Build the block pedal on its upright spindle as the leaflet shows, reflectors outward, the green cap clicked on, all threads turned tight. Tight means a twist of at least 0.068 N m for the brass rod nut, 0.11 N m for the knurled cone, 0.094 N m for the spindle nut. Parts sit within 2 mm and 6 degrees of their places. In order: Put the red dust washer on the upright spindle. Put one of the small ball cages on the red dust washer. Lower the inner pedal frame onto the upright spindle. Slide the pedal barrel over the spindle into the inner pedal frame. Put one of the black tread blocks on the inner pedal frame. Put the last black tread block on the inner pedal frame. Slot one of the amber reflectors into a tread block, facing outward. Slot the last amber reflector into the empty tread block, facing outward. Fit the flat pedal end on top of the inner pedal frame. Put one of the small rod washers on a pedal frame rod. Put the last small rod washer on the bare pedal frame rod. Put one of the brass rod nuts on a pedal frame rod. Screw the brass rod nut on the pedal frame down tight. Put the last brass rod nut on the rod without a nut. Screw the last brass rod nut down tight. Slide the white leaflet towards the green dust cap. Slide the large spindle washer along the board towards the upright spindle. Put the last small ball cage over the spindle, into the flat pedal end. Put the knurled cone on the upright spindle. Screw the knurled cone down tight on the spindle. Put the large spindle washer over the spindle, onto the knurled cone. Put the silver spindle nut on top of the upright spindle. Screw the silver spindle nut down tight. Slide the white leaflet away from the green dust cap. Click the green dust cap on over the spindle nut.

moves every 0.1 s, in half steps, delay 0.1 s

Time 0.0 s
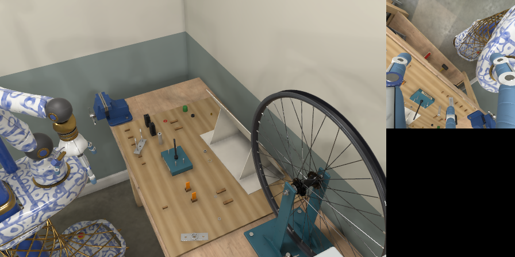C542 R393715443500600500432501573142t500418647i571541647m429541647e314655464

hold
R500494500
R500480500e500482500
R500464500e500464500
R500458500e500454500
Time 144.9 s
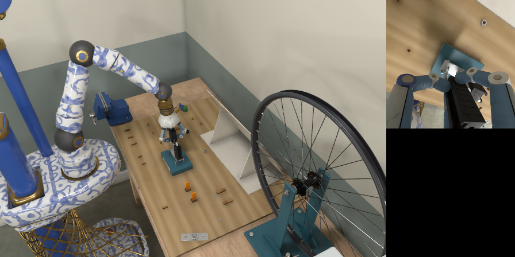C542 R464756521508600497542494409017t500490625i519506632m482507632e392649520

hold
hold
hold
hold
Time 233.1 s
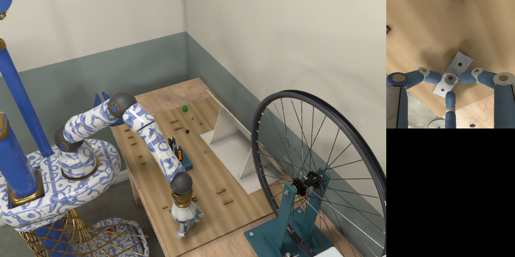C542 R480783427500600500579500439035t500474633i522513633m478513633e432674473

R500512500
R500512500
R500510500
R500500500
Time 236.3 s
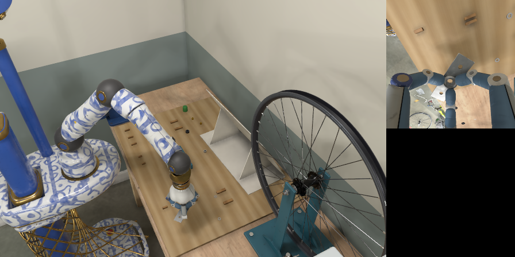C542 R479762433500600499592500462021t500480632i515509632m484509632e423663476

R493478573502476501500t500507496m510494494
R492482575502476501500
R493482578502476501500
R491482577500474500500
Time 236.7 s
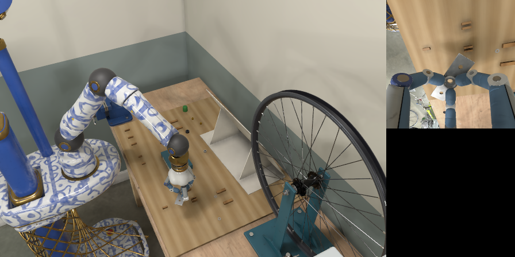C542 R478757450500600500598500481021t500481632i515509632m484509633e415655485

R492482575500474500500
R492482575501476503500
R494482576501476503500
R494482576500476500500
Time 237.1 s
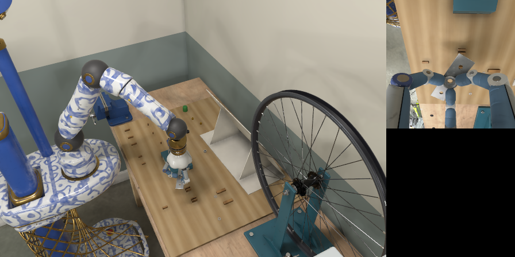C542 R476753464500600500600500497021t500481632i515509632m484509633e410652489

R492482575500476500500
R492482575502476501500
R494484576502476501500
R494482576502476501500
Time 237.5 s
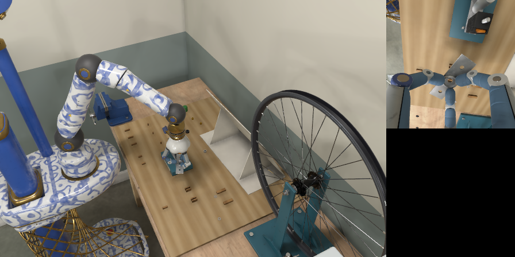C542 R475750480500600500599500515021t500481632i515509632m484509633e405649493

R492482575500476500500
R492482575500474500500
R492482575502474501500
R494482576502476501500
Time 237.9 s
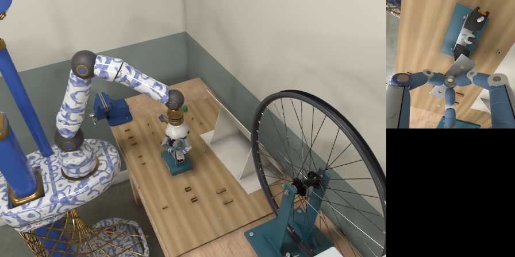C542 R473746499500600500594500535021t500481632i515509632m484509633e400647497

R495482570500478500500
R494486555500486500500i493494495m510495493
R496492538
R499496520
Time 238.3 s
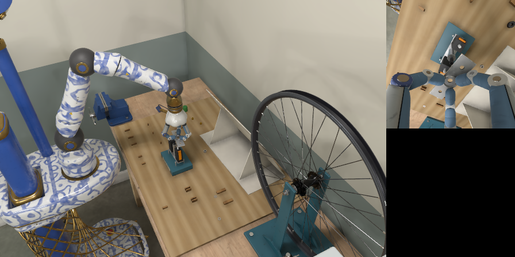C542 R471743511500600499590500544021t500481632i515509632m484509633e398646500

R501498507502500501500
hold
hold
R498500499
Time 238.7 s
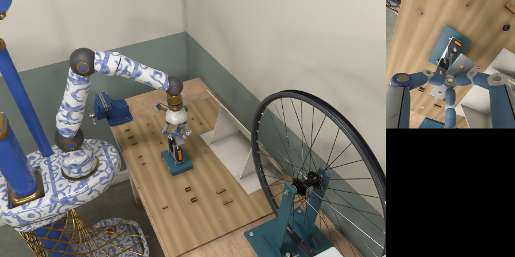C542 R472743512500600500590500544021t500481632i515509632m484509633e398646500

R496502500500498500500
R493504501498496499500
R490506502498494499500
R489506503498494499500
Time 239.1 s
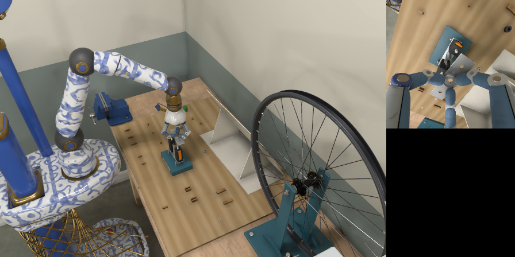C542 R470744512500600499588500547021t500481632i515509632m484509633e397646500

R492506503498494499500
R492506503498496499500
R489506503498496499500
R489506503498494499500
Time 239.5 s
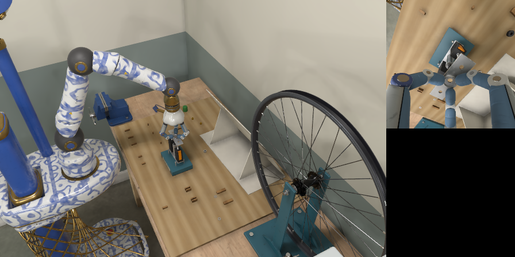C542 R469745512501600498587500549021t500481632i515509632m484509633e397646500

R492506503498494499500
R495506502
R497506501
R500506500
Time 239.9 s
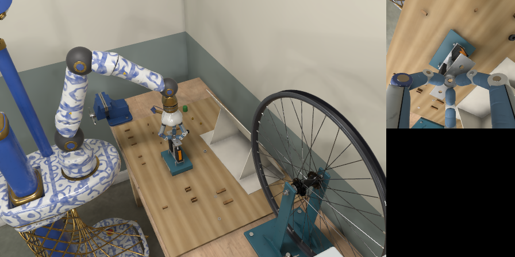C542 R467747513502600497585500552021t500481632i515509632m484509633e396645500

hold
R500504500
R500504500
R500504500
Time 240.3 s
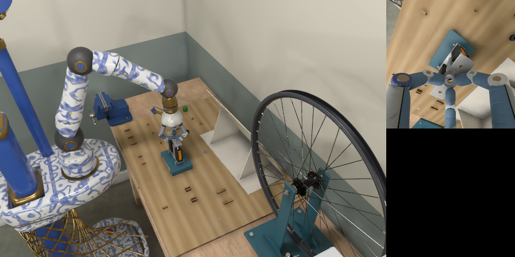C542 R467748513502600497585500552021t500481632i515509632m484509633e396646500

R500504500
R500506500
R500506500
R500508500
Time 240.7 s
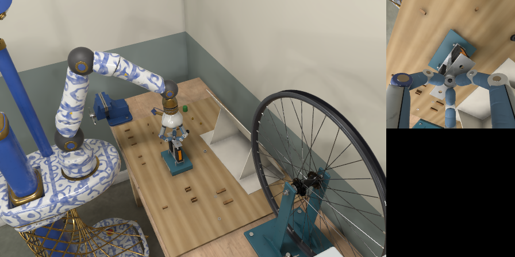C542 R467749513501600497585500552021t500481632i515509632m484509633e397646501

R498510499
R498510499
R500508500i493493495
R500506500
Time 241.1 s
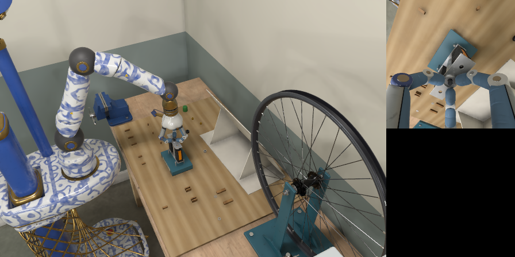C542 R467751513501600497585500552021t500481632i515509632m484509633e398646501

R500506500
R500506500
R500506500
R500506500
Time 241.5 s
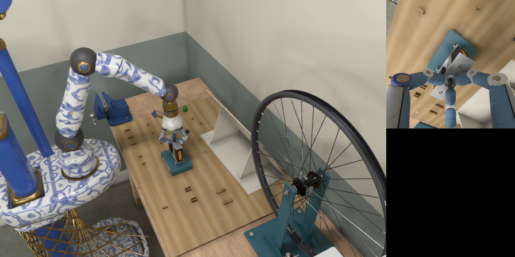C542 R467752513501600497585500552021t500480632i516508633m485509632e398646501

R500508500
R500510500
R500512500
R500512500
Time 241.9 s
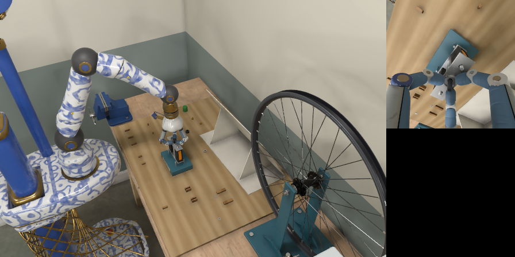C542 R467754513501600497585500552021t500480632i516508633m485509632e399647502

R500510500
R500500500
hold
hold
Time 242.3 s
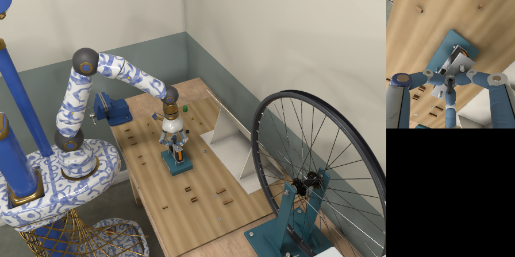C542 R467755513501600498585500552021t500480632i516508632m485509632e400647502

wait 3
Ri492495495m508495494
Rt500503498i496498498m504498497
Rt500499500i500499500m500500501
Ri501500500m499501500
Rt500498500i502501500m498501500
Rt500497500i503502500m497502500
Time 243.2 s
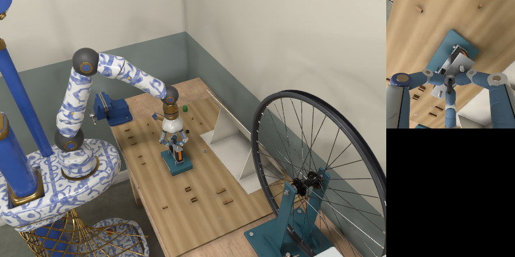C542 R467755513502600498585500552021t500480632i516508632m484509633e400647502

Rt500494500i506504500m494503500
Rt500496500i505504500
Rm496502500
hold
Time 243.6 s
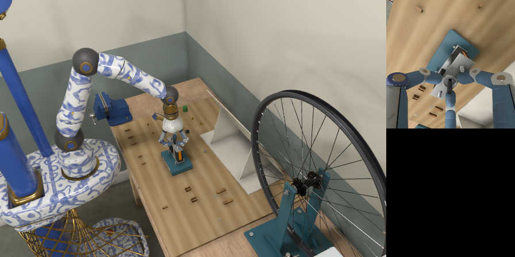C542 R467755513502600497585500552032t500475632i521511632m480512633e400647502

hold
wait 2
R500480500t500504500i497499500m503498500
R503462495t500506500i496498500m504498500
R513454475500498500500i496498500m504498500
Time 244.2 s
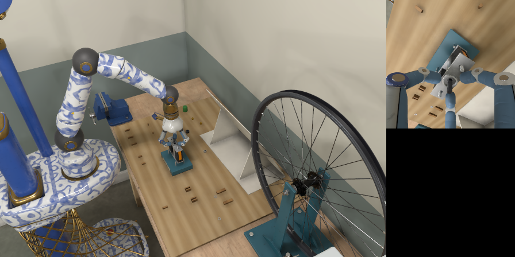C542 R467753513502600497585500552033t500476632i521512632m479512633e398646501

R530462452t500503500i496498500m504498500
R542492434502498501500t500500499i497499498m503498498
R547522423502496501500t500499500i498499500m502499500
R550538418t500500499i498499499m502499499
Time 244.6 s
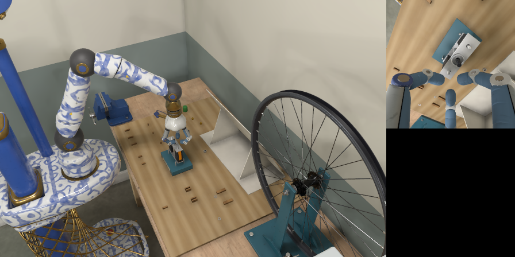C542 R472747504501600498585500553024t500480632i517510632m483510632e400647499

R551540416500498500500t500503499i495497498m505497498
R551540416500498500500t500500501i500499500m501500500
R550540418500496500500t500502499i497498498m503498498
R549540420t500500501i502501502m497501502
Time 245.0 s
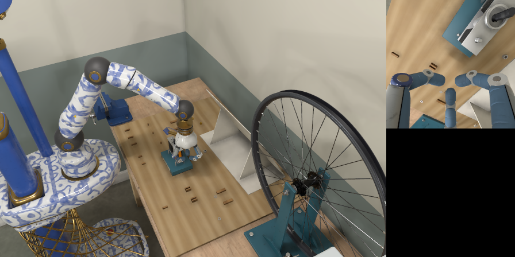C542 R483756487500600499583500555018t500481631i514508631m486508631e412653494

R549540420
R552540419499498497500
R552540419501496498500
R550540418
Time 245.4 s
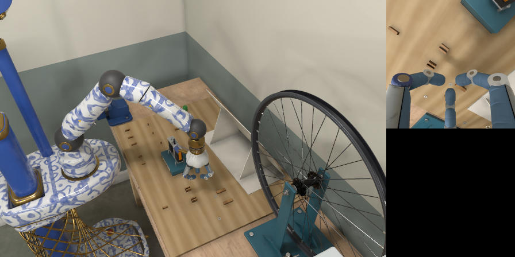C542 R494764470500600499583501557021t500481632i516509632m484509633e424663487

R550540418500496500500
R551540420
R550540422499498497500
R545536431499498497500
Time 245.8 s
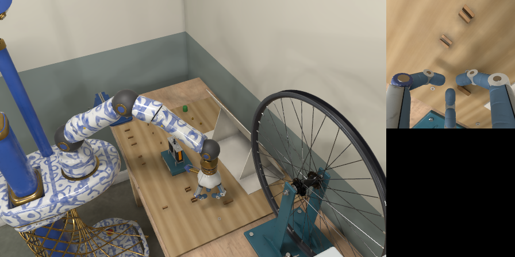C542 R504773452499600500581501559021t500481632i516509633m483509633e435677477

R537528443
R529520459
R519514472
R509508487
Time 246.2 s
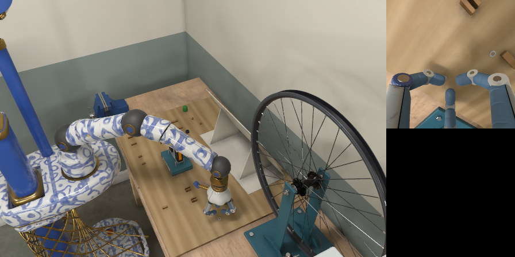C542 R512779440499600500581500559021t500481632i516509633m483509633e441691468

R503502495
hold
R500498500500498500500
hold
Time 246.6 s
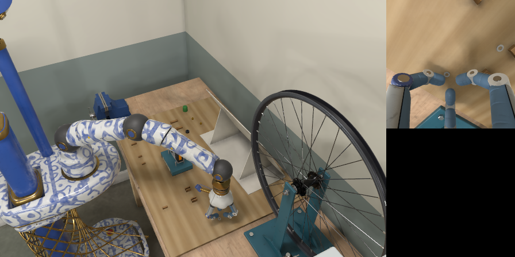C542 R513780438500600500580500560021t500481632i516509633m483509633e441693467

hold
R500500500
R498504499
R497508496
R497510496
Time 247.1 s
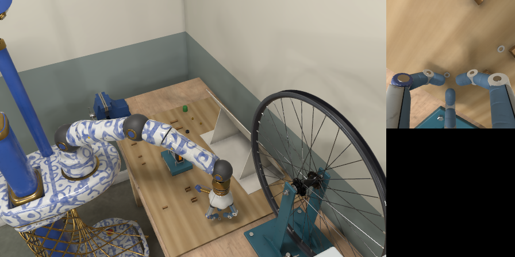C542 R513780438500600500580500560021t500481632i516509633m483509633e442693467

R497510496
R497510496
R497510496
R497512496
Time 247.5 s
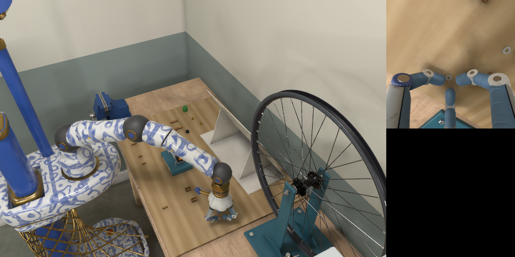C542 R513783437500600500580500560021t500481632i516509633m483509633e442694466

R498512499
R498512499
R498512499
R500512500
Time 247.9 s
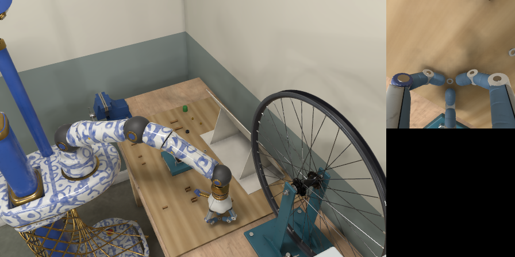C542 R512785436500600500580500560021t500481632i516509633m483509633e442695466

R500510500
R500500500m500501500
R500498500
Ri501501501
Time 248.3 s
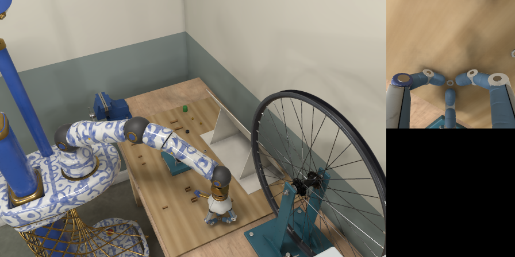C542 R512786436500600500580500560021t500481632i516509632m484509632e442695466

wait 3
Rt500503500i498499500m502499500
Rt500505500i496497500m504498500
hold
Rt500504500i495497500m504498500
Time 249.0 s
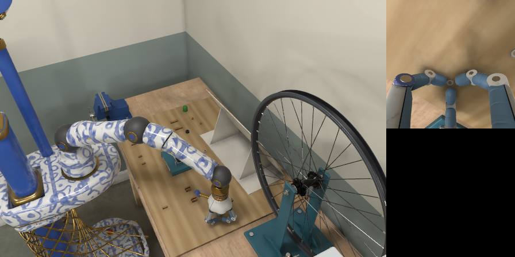C542 R512786436500600500580500560016t500485632i514508633m486508632e442695466

Rt500504500i495498500m504497500
Rt500504500i495498500m504497500
Rt500504500i495498500m504497500
Rt500504500i496497500m504498500
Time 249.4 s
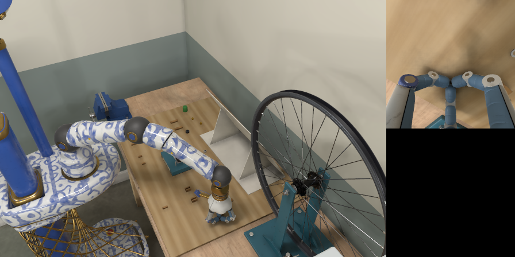C542 R512786436500600500580500560006t500489633i509505633m490506633e442695466

Rt500501499i498498498m502499498
R500504500t500503497i495497495m505497496
R500504500m505497495
hold
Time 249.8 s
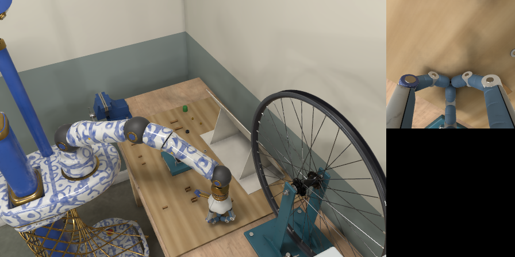C542 R512786436500600500580500560006t500489633i509505633m490505633e442695466

hold
R499480502
R495456509
R481440533
R465438558500498500500
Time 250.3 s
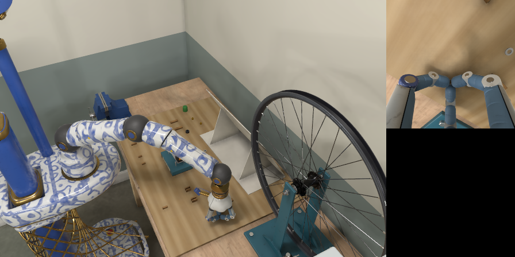C542 R512782437500600500580500560006t500489633i509505633m490505633e441692467

R455444578
R449452588500498500500
R445458591
R445458591501498503500
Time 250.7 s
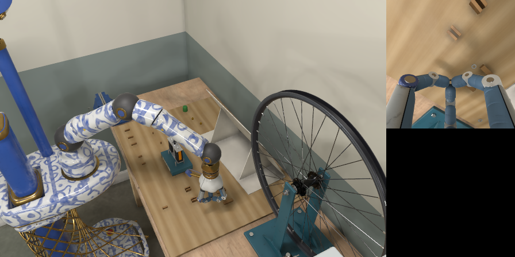C542 R502769454501600500579499561006t500489633i509505633m490505633e430670479

R447458592501496503500
R447458592
R446458594501498503500
R447460592501498503500
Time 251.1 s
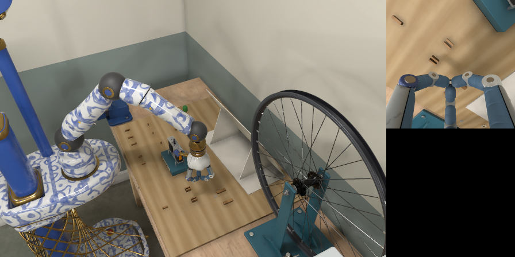C542 R492762471501600499578500563006t500489633i509505633m490505633e422660486

R447460592501496503500
R447458592
R447458592502498501500
R446460594502498501500
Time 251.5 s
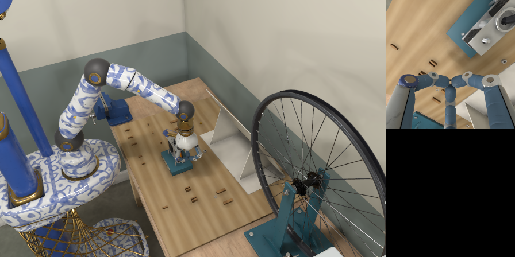C542 R480752493501600499577500564006t500489633i509505633m490505633e406650495

R447460592501496503500
R450462591
R455478582
R463498566502498501500
